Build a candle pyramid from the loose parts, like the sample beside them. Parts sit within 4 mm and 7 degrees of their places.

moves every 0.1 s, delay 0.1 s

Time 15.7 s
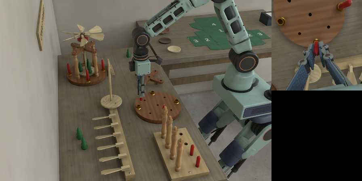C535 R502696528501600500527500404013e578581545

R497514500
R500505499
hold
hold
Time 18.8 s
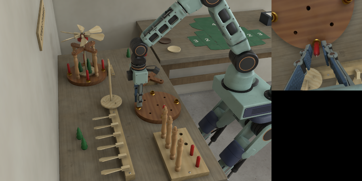C535 R501706528500600500527500404028e570586545

R501474500
R502473499
R509474493
R519476486500500500508
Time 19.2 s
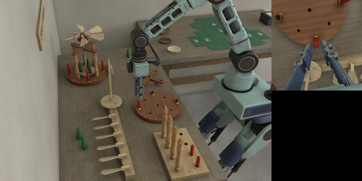C535 R501695528499600500527500404028e575582545

R533483475
R542490468
R546494464
R546496463
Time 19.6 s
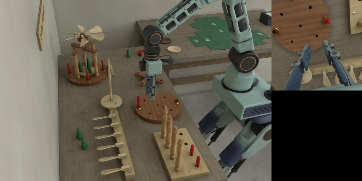C535 R516688516499600500527501404036e588577543

R545496460
R542496457
R537496453
R532496450
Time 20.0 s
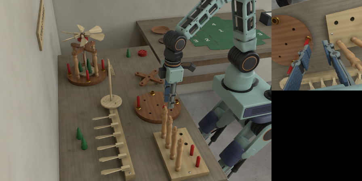C535 R535686498499600501527501404036e600573540

R526496448
R523496445
R519499444
R517502445
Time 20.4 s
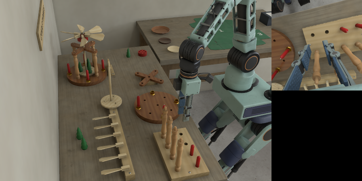C535 R547685475499600501527501404036e599574535

R515512449
R512521458
R507524474
R504522488
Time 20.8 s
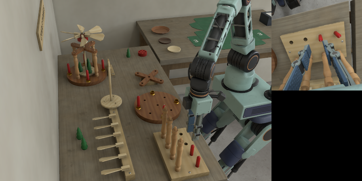C535 R553691455500600501527501404036e592579524

R501513497
R500505500
hold
hold
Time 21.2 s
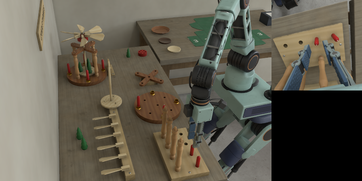C535 R554696453499600500527500404036e589581520

R500510501
R500521501
R499529500
R500529500
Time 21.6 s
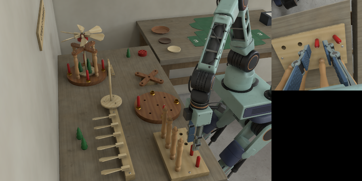C535 R554701454500600500527500404036e588582519

R500524500
R500516500
R500508500
hold
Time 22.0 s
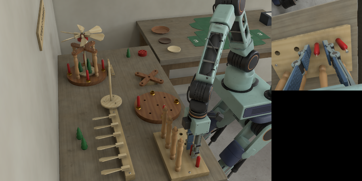C535 R554711454500600500527500404036e584585515

hold
R500500500500500500464
R500500500
hold
hold
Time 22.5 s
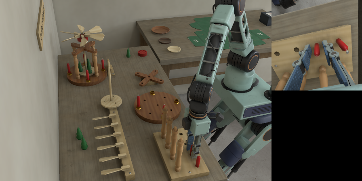C535 R554711454500600500527500404022e584585515

hold
hold
hold
hold
R500489500
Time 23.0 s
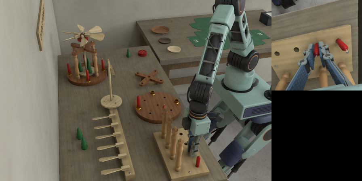C535 R554711454500600500527500404013e584585515

R500479501
R500473507
R499474515
R498481533
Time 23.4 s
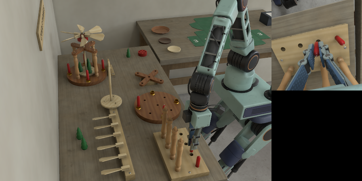C535 R553702456499600500527500404013e587582519

R498489550
R497494559
R497497561
R496499562
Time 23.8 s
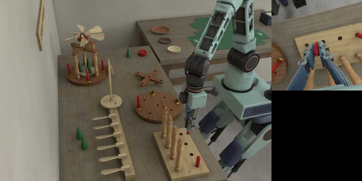C535 R552697481499600499527499404013e598574534

R494499561
R491498561
R487498561
R481498560
